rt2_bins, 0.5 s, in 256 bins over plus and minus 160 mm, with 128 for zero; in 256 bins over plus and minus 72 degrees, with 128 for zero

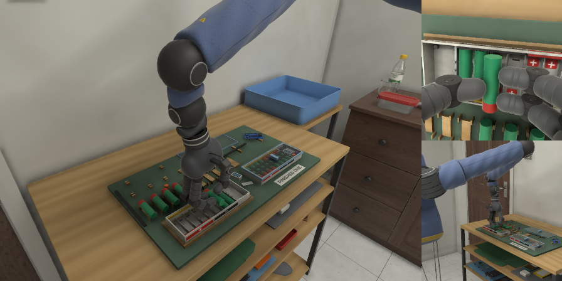R 644 -58 57, -9 -21 -97, 3 98 -21, 11, tips 0 -18 158, 15 16 160, -15 16 160. Base. Camera 288 308 520, 61 -61 -50, -70 -71 1

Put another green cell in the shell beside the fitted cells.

0 129 129 118 128 128 128 255 128 128 128 128 128 128 128 128 128 128 128 128
